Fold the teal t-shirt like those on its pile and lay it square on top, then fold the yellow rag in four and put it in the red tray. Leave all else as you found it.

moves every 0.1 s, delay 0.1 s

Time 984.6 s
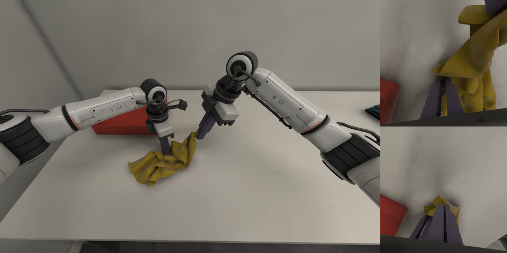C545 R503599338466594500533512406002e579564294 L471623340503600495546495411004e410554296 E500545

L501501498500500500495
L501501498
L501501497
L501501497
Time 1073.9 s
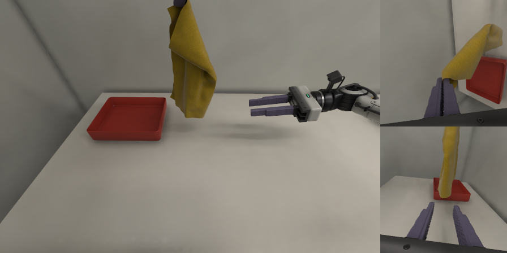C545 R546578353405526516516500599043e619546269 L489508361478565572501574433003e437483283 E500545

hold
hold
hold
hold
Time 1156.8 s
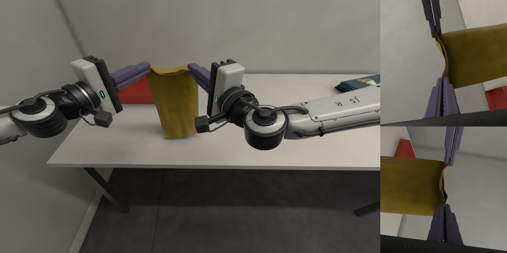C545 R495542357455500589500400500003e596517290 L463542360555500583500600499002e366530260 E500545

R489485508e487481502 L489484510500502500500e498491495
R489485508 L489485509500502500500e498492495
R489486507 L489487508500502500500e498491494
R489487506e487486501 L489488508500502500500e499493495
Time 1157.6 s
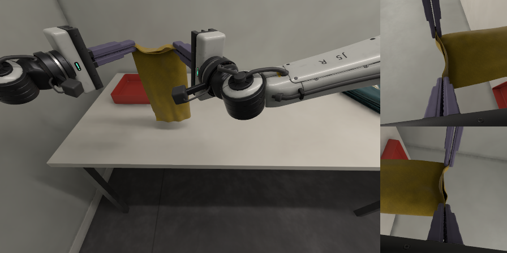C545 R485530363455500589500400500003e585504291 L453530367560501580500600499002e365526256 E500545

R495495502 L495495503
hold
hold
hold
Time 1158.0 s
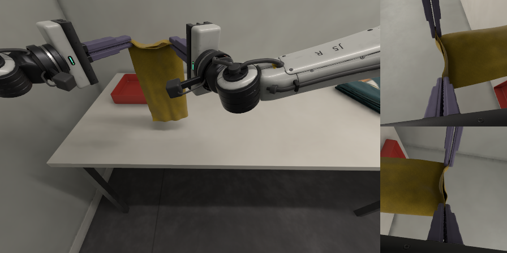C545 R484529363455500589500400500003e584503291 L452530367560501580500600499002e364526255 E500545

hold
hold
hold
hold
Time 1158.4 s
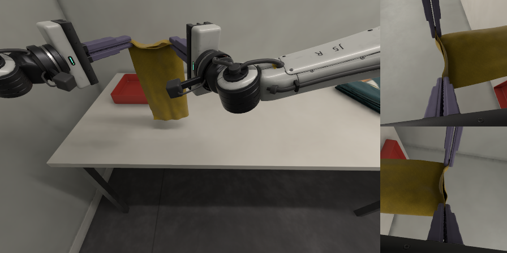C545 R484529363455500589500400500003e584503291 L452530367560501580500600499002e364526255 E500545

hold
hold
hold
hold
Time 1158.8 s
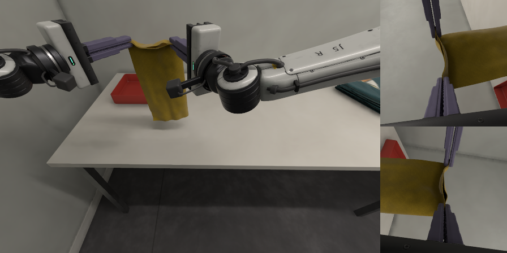C545 R484529363455500589500400500003e584503291 L452530367560501580500600499002e364526255 E500545

hold
hold
hold
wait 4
R500497500 L500497500
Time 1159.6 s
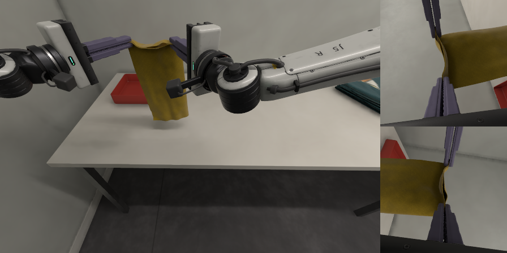C545 R484529363455500589500400500003e584503291 L452530367560501580500600499002e364526255 E500545

R500494500 L500494500
R500492500 L500492500
R500491500 L500491500
R500492500 L500492500
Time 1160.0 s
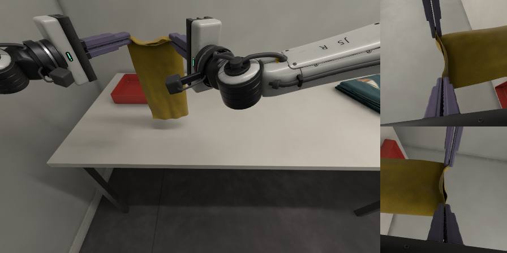C545 R484526363455500589500400500003e584501290 L452527367560501580500600499002e365523255 E500545

R500494500 L501493500
R500496500 L501496500
hold
hold
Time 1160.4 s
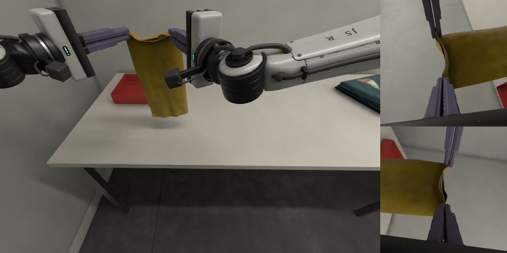C545 R484524363455500589500400500003e584500289 L453525367560501580500600499002e365521255 E500545

hold
hold
hold
B503500507
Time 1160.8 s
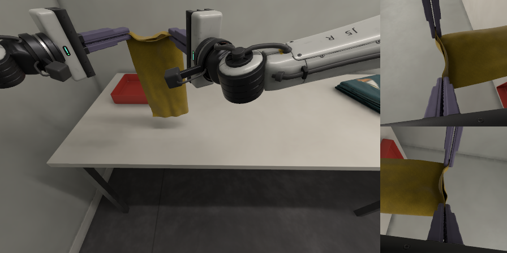C545 R484524363455500589500400500003e584500289 L453525367560501580500600499002e365521255 E500545

B509500519
L498500501 B516500533
B521501546
R498500501 B526502557
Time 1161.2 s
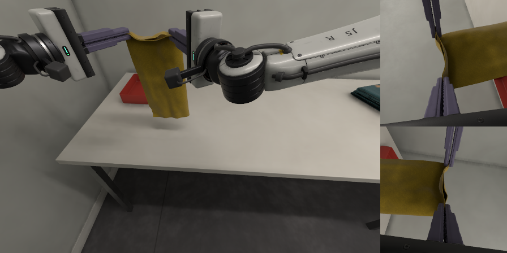C545 R484524363455500589500400500003e584500289 L452524367560501580500600499002e365521255 E500545

R498500500 B530502565
L499501500 B533502570
L499501500 B534502572
B533502571
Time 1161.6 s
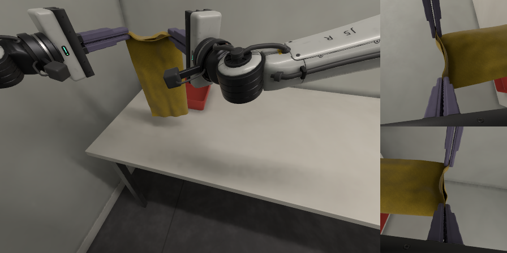C545 R483525363455500589500400500003e584500289 L452525367560501580500600499002e365521254 E500545

B531502568
B527502561
B523501551
L501499500 B518501539
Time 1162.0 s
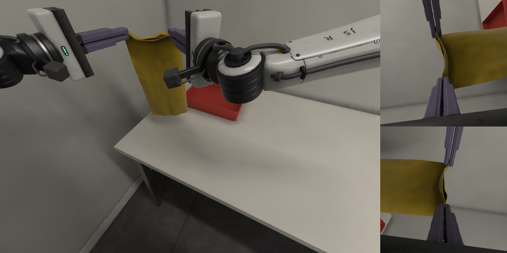C545 R484525363455500589500400500003e584500289 L452525367560501580500600499002e365522254 E500545

L502499500 B512500526
B506500512
R502499499 L502499499 B505500496
B510500480
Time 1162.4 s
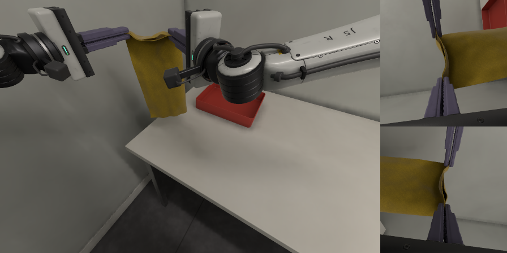C545 R484524363455500589500400500003e584500290 L452524368560500580500600499002e365521255 E500545

B519499464
R502502502 L502502503 B529499451
R502501502 B535498440
B539498434
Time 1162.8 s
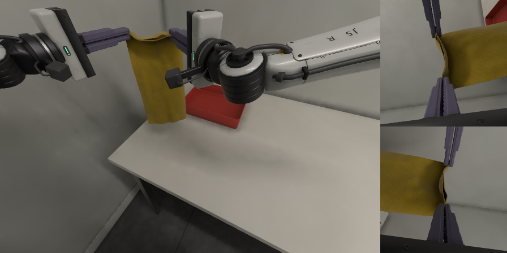C545 R484525363455500589500400500003e585500289 L453525368560501580500600499002e365521255 E500545

R501500500500501500500 L501500500 B540498431
R501500500 L501500500 B539498433
B535498439
L500499499 B529498448
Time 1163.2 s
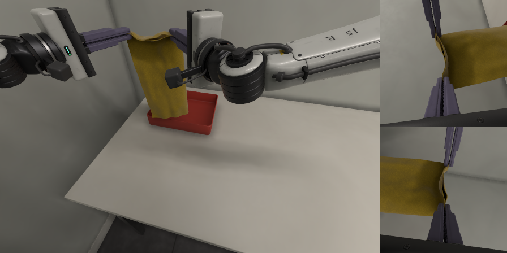C545 R484525363456500590500400500003e584500289 L453525368560501580500600499002e365521255 E500545

B522498460
R499499498 B514499475
L498499498
R497499498 L497499498
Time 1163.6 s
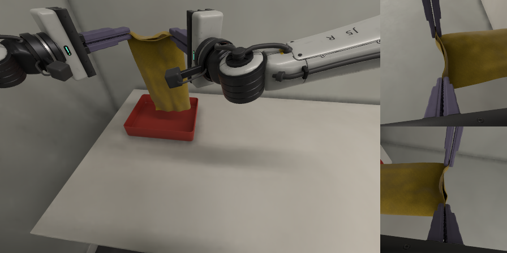C545 R484525363456500590500400500003e584500289 L453525368560501580500600499002e365521255 E500545

hold
hold
hold
hold
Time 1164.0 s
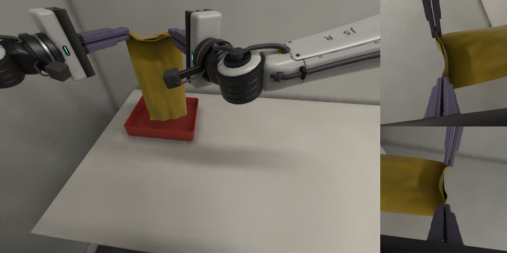C545 R484525363456500590500400500003e584500289 L452525368560501580500600499002e365521255 E500545

hold
hold
hold
hold
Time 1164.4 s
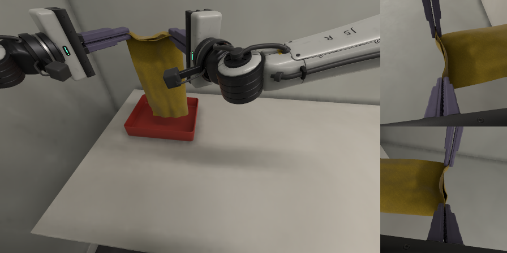C545 R484525363456500590500400500003e584500289 L452525368560501580500600499002e365521255 E500545

hold
hold
hold
hold
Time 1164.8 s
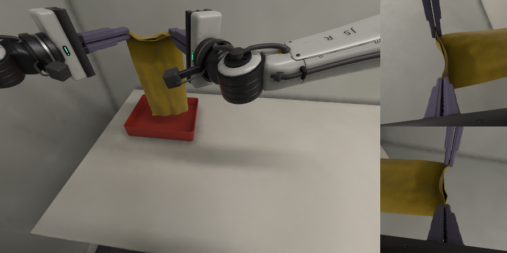C545 R484525363456500590500400500003e584500289 L453525368560501580500600499002e365521255 E500545

hold
hold
hold
hold
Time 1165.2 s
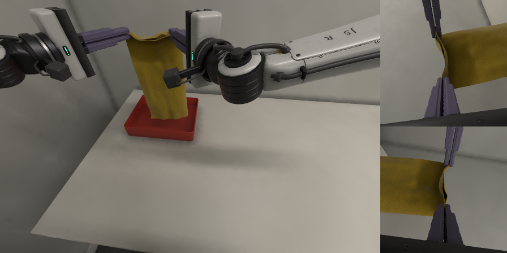C545 R484524363456500590500400500003e584500289 L453525368560501580500600499002e365521255 E500545

hold
hold
hold
hold
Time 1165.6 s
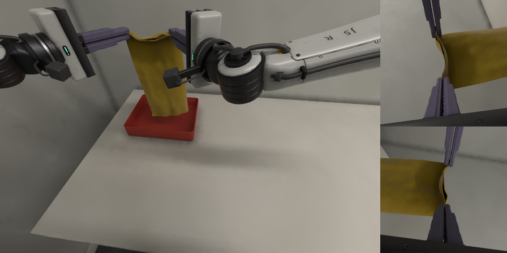C545 R484524363456500590500400500003e584500289 L453525368560501580500600499002e365521255 E500545

hold
hold
hold
hold
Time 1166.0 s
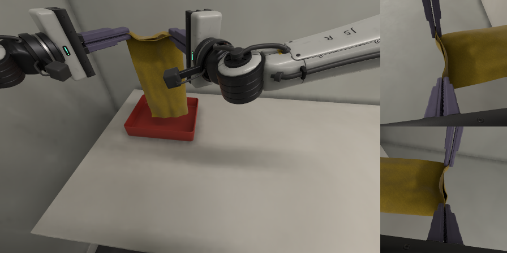C545 R484524363456500590500400500003e584500289 L453525368560501580500600499002e365521255 E500545

hold
hold
hold
hold
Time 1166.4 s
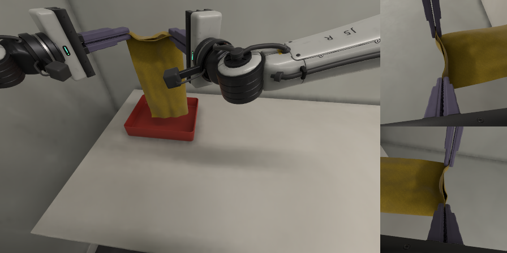C545 R484524363456500590500400500003e584500289 L452525368560501580500600499002e365521255 E500545

hold
hold
hold
hold
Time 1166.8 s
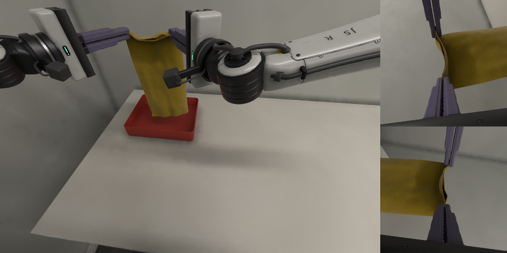C545 R484524363456500590500400500003e584500289 L452525368560501580500600499002e365521255 E500545

hold
hold
hold
hold
R498503497 L498503497500501500500
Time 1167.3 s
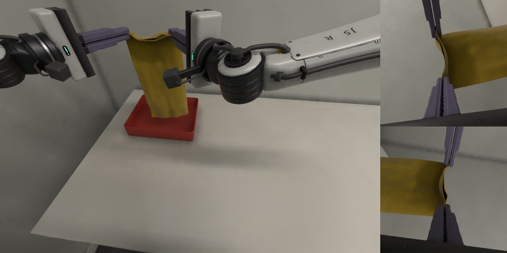C545 R484524363456500590500400500003e584500289 L452525368560501580500600499002e365521255 E500545

R497506494 L497506494
R496508493499500500500 L496507493500501500500
R497508493 L497507493
R496509494 L497509494499500500500
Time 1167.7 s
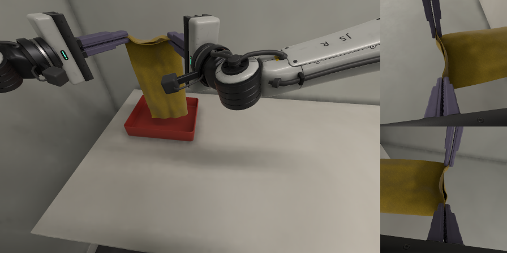C545 R483527361456501590500400501003e582501290 L451527365561501579500600499002e363525252 E500545

R496511495499500500500 L496510495499500500500
R496512496 L496511496499500500500
R496512497498500500500 L497512497498500500500
R497513498 L497514499498500501500
